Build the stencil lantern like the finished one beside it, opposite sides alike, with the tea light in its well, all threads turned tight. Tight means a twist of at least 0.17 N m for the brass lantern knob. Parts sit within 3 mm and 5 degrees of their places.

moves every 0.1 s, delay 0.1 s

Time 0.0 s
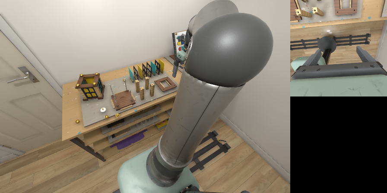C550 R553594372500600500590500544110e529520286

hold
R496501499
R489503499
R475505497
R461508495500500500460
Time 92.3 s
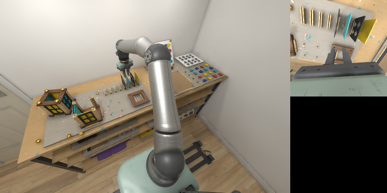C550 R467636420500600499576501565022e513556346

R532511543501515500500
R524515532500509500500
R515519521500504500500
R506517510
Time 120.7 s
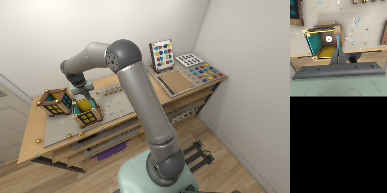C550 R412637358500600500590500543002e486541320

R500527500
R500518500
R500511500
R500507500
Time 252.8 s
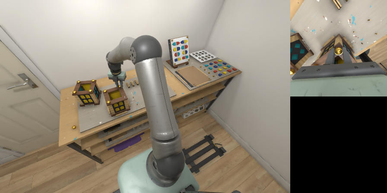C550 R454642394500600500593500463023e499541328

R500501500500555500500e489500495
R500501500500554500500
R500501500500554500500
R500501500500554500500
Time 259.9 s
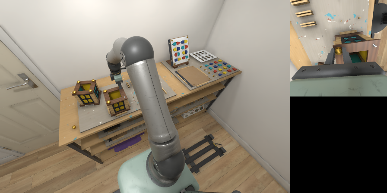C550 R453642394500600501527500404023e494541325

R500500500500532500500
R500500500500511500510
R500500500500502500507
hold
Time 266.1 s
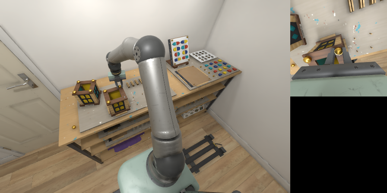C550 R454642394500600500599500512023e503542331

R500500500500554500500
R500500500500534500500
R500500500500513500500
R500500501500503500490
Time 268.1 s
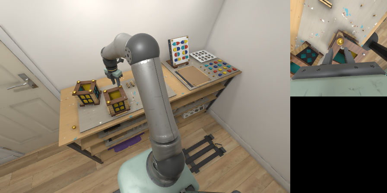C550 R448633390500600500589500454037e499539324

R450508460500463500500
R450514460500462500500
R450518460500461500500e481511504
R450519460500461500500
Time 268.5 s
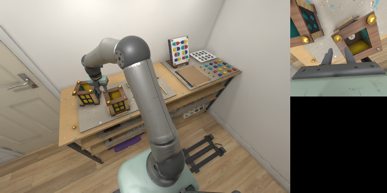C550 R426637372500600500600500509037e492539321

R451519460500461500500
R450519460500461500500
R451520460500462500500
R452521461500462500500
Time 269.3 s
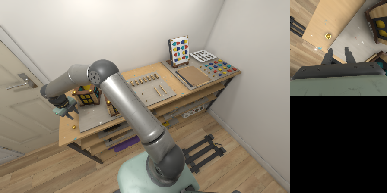C550 R384657337500600500529500596037e466558323

R478534483500483500500
R489530491500492501500
R497521497
R499513499
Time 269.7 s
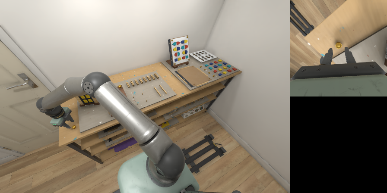C550 R376670331500600500508500600037e456570323

R500506500500500500500
hold
hold
hold
R500511500
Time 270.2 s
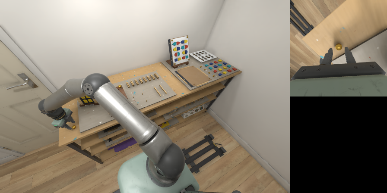C550 R375673331500600500508500600037e455572324

R500521500
R500520500
R500512501
R500505501
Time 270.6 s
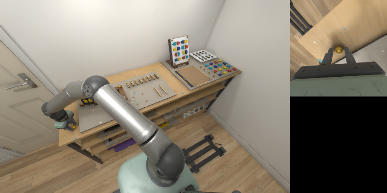C550 R376679331500600500508500600037e454576324

R500502500
hold
R500500500500500500480
hold
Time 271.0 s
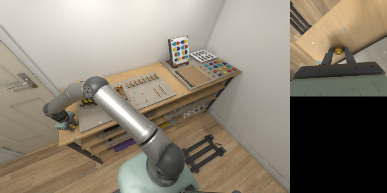C550 R375680331500600500508500600036e453576324

hold
hold
R500500500500500500492
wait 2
R500493500500499500500
R501483500500497500500
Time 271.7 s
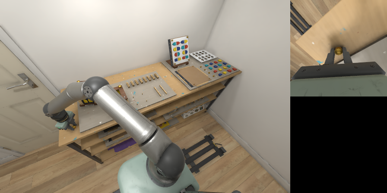C550 R375679331500600500507500600024e454576324

R507468503500491500500
R514456506500483500500
R525450511499472500500e534469513
R537452516499464500500e543468517
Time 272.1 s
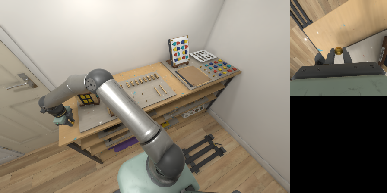C550 R382662334500600500481500598024e464565327

R547458521500461500500e550468516
R552464521500461499500e553471514
R556470523500461499500
R558474525500460499500
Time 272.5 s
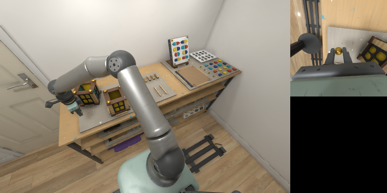C550 R401647342500600500434500576024e480554332

R558476525500460500500
R558477524499460500500e558486506
R558477525499460499500e558490504
R558477525500460499500e557492500
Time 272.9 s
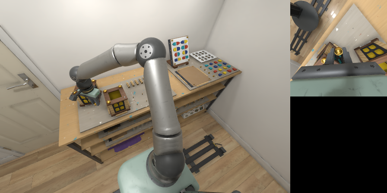C550 R426637352500600500403500524024e506545335

R559479525500460500500e557496498
R559482525500461500500e556500498
R556491524500466500500
R550501521500472499500
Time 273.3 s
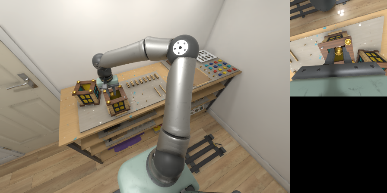C550 R452628363500600500406500466024e531543334

R534513515500482499500
R519522509500491500500
R508521504
R502513501
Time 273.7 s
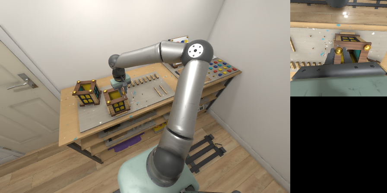C550 R466635369500600500416500445024e544547335

R499506500
hold
hold
hold
R500505500
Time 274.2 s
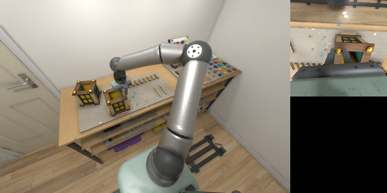C550 R465637369500600500416500445024e544548336

R500509500
R500510500
R500508500
R500506500
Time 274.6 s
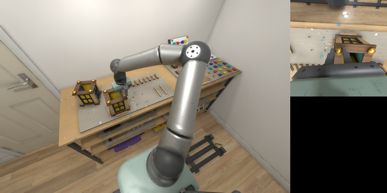C550 R465641369500600500416500445024e544550338

R500504500
hold
hold
R500502500500524500500
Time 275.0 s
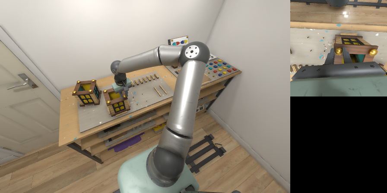C550 R465642369500600500416500445024e544550338

R500502500500549500500e486485489
R500502500500558499500
R500502500499559500500
R500502500500559500500
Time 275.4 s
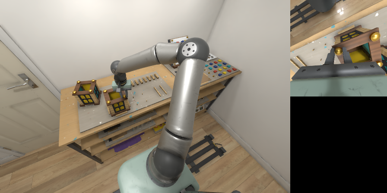C550 R465642369500600500400500500024e539544334

R500502500500559499500
R500502500500559500500
R500502500500559500500e483489487
R500502500500559500500
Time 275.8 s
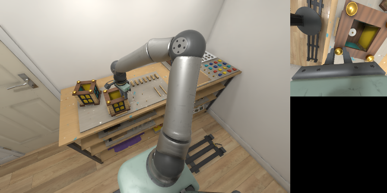C550 R465642369500600500437500577024e530537326

R500502500500559500500
R500502500499559500500
R500501500499560500500
R500501500500560500500
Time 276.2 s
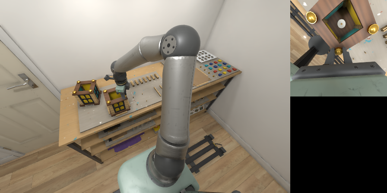C550 R465642369499600500531500595024e521532319

R500501500500559500500e487496492
R500501500500558500500
R500501500500558500500
R500501500499558500500
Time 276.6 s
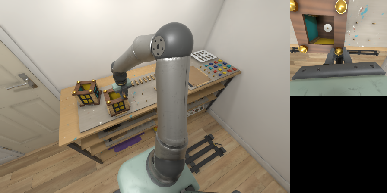C550 R465642369499600501589500545024e517530316

R500501500500559500500
R500501500500559500500
R500501500500558500500e491499495
R500501500500558500500
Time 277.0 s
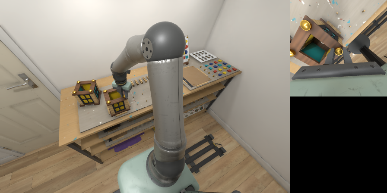C550 R465642369500600500591500459024e511529313

R500501500500559500500
R500501500500558500500
R500501500500554500500
R500501500500534500500
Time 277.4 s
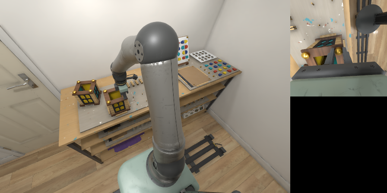C550 R465642369500600500526500403024e507529310

R500501500500512500510
R500501500500502500506
hold
hold
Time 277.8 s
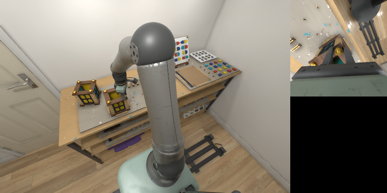C550 R465642369500600500495500400030e505529309

R500500500500495500500
R500500500500476500500
R500500500500455500500e510501506
R500500500500446500500
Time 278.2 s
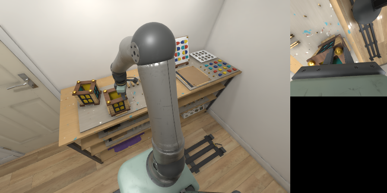C550 R466642369500600500511500401030e506529309

R500500500500445500500
R499500500500444500500
R500500500500444500500
R500500500500444500500
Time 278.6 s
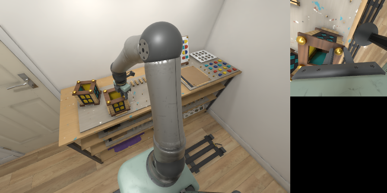C550 R465642369500600501581500442030e510529312

R500500500500444500500e513503509
R500500500500444500500
R500500500500445500500
R499500500500445500500
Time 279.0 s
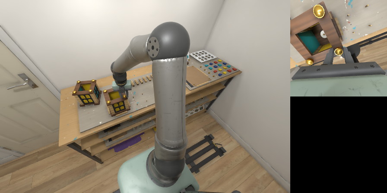C550 R465642369500600500594500533030e516530316

R500500500500444500500
R501500500500444500500e515506511
R500500500500444500500
R500500500500444500500
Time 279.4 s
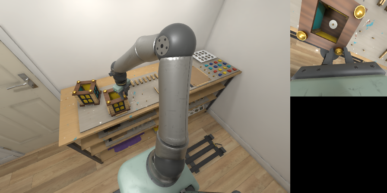C550 R465642369499600500547500588030e521532319

R500500500500445500500
R500500500500445500500e517510513
R500500500500445500500
R500500500500444500500
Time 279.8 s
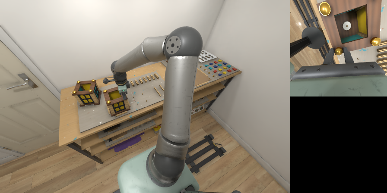C550 R465642369500600500465500594030e528535324

R500500500500444500500
R500500500500445500500e519515516
R500500500500445500500
R500500500500444500500
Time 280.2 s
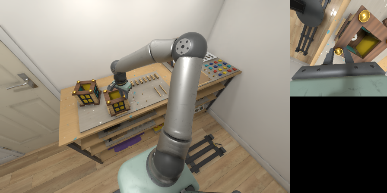C550 R465642369500600500407500536030e535541331

R500500500500448500500
R501500500500468500500
R500500500500489500487
hold
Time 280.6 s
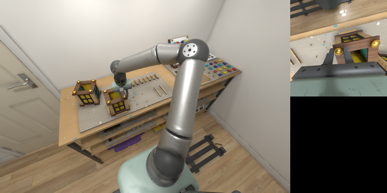C550 R465642369500600500406500467030e541547336

hold
hold
hold
R500501500500500500493
R500501500500500500504
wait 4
R500501500500524500500
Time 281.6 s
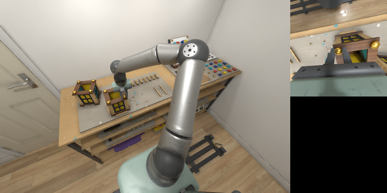C550 R465641369501600500406500466023e541547336

R500501500500548500500e488486488
R500501500500556500500
R500501500500556500500
R500501500500556500500
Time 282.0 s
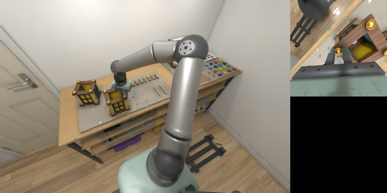C550 R465641369500600499405500532023e537542332

R500501500500556500500
R500501500500557499500
R500501500500556499500e483490488
R500501500500556500500
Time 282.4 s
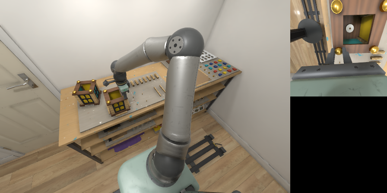C550 R465642369500600500462500593023e528536325

R500501500500556500500
R500501500500556499500
R500501500500556500500
R500501500500557500500e488496492
